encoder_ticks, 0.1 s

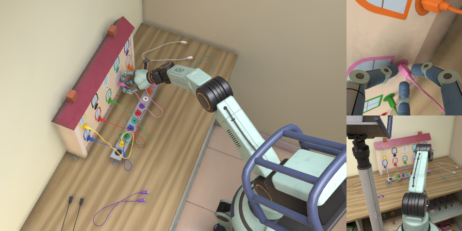R joints 33 60 67 89 36 83, 708 -319 898, 80 14 -59, -61 21 -77, 25, tips 0 -19 146, 19 10 147, -18 10 146. Torso joints 288. Base. Camera 195 581 2420, 14 -47 -87, -93 -36 4
2429,2731,2807,3066,2462,2997,25,0,-19,146,19,10,147,-18,10,146,288,0,0,2048

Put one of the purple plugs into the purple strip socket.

2445,2689,2878,3083,2485,2942,25,0,-21,146,18,10,147,-18,10,146,288,0,0,2048
